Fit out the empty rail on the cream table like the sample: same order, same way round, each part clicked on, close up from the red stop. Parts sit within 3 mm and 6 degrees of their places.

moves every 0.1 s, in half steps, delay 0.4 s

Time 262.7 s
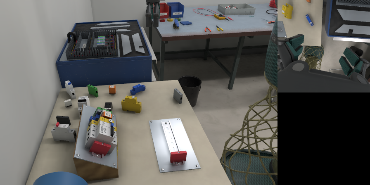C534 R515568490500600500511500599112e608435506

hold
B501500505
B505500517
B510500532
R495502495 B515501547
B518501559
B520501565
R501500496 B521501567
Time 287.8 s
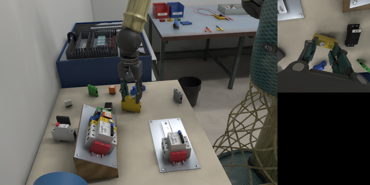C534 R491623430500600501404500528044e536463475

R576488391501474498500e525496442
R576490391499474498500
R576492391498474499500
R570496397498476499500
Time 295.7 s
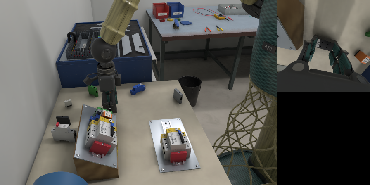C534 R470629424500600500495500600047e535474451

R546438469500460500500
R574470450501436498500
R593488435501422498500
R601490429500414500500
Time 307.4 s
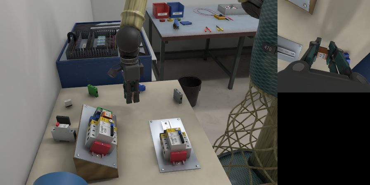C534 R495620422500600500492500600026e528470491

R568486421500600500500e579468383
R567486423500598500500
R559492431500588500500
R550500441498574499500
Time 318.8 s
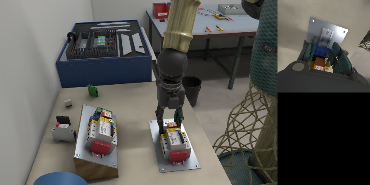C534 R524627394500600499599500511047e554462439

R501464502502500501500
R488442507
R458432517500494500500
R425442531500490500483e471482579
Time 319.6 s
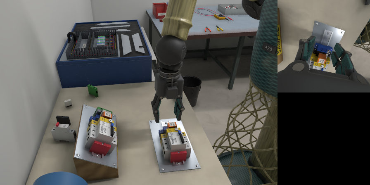C534 R520617395500600500599500513061e557456446

R374494548501484502500e441542562
R374494548501484502500e444546559
R375494546499482502500
R375494546499482502500
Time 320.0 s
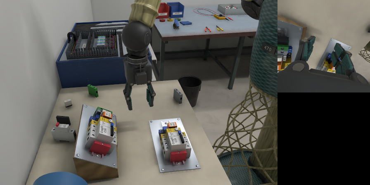C534 R496611405501600500597499524060e544460463

R377494546499484502500
R375496546499484502500e451562540
R375504546499484502500e451572534
R384520544501484502500e452580522
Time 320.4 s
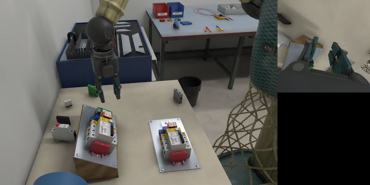C534 R468609415501600500593499536044e531470477

R405548534501488502500
R431566522499492502500
R466562509
R492542500
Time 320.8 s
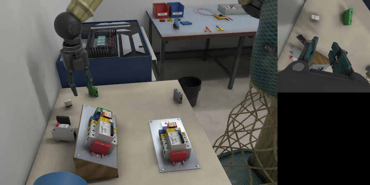C534 R440609426501600500588499548044e520484486

R504518495
hold
hold
hold
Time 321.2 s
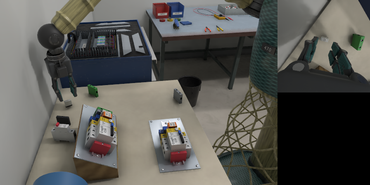C534 R425620432501600500585499553044e512501487

R500500500500498500500
R501500498
R501506498
R500516500
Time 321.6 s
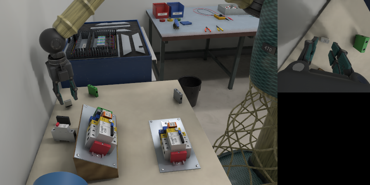C534 R425623432500600500585500553044e511501486

R499528502
R499532502
R502528501
R502520499500500500472
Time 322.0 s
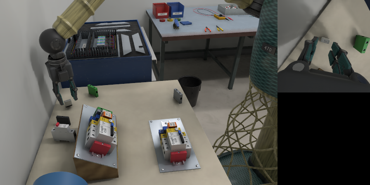C534 R425624432500600500584500554044e511503486

R502512499
Re496506505
hold
hold
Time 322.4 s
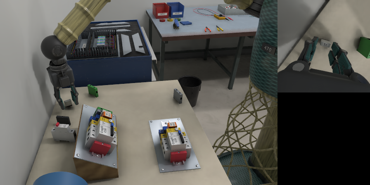C534 R425630432501600500584500554044e510506484

hold
R502474501500498500500
R507446498500494500500
R532422488500476500500
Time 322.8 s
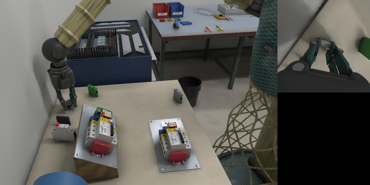C534 R425631432501600500584500554027e509507485

R563418474500454500500e530426527
R592438461500430500500e530430533
R615468453500412500500e527444530
R624488450501402498500e522460527
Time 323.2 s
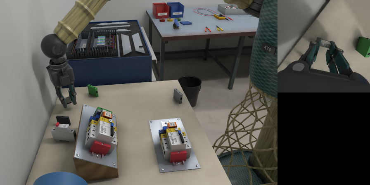C534 R425626432500600500583500556027e511503486

R627494448501400498500e516470523
R627494448501402498500e514476518
R627496448499402498500e510482515
R627496448499402498500e507488510
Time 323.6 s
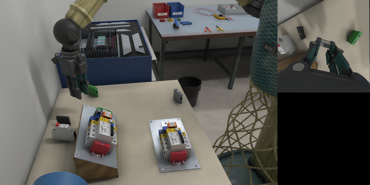C534 R444613425499600500547501588027e517488492

R626496450501402498500e505492505
R629496449501402498500e502498499
R627494448501402498500e500500492
R627496448501402498500e498504485
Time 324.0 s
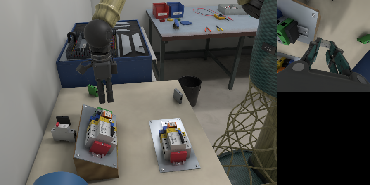C534 R471612414499600500475500597027e521481496

R622502451499406498500e494508477
R605516459499418498500e492516471
R582530467501436498500e489522466
R547540480501462498500
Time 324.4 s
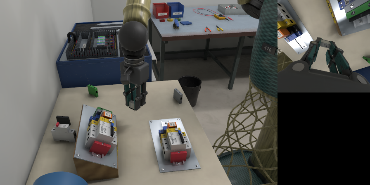C534 R499611403499600500416499554027e522480495

R519540491498484499500
R505526497
hold
hold
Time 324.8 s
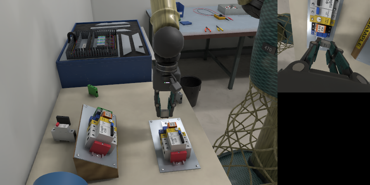C534 R522614394499600501400499496027e521482488

R501504496500502500500
R500510494
R499512496
R500510500
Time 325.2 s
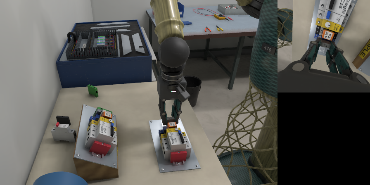C534 R524620393500600500401500489027e519485485

R499512502500502500500
R500516500
R498522499
R498528499e491518487
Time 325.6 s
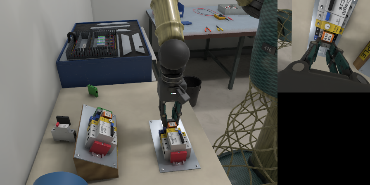C534 R524621392500600500401500489027e519486484

R498534499e492520485
R498538499e493518481
Re495516480
hold
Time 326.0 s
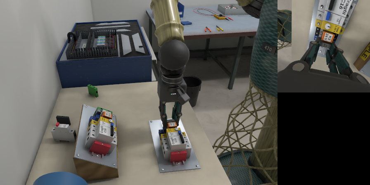C534 R524622392500600499401500490027e519486483

hold
R500512500
R500500500
R500496500
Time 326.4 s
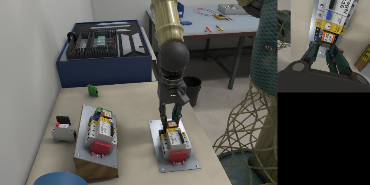C534 R525623392500600499401500490027e518487483

hold
hold
R500500500
hold
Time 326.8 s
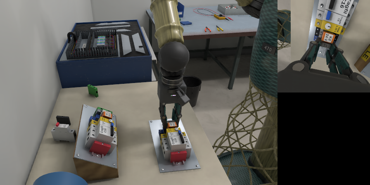C534 R525623392500600499401500490027e519486483

hold
hold
R502500501500500500514
hold
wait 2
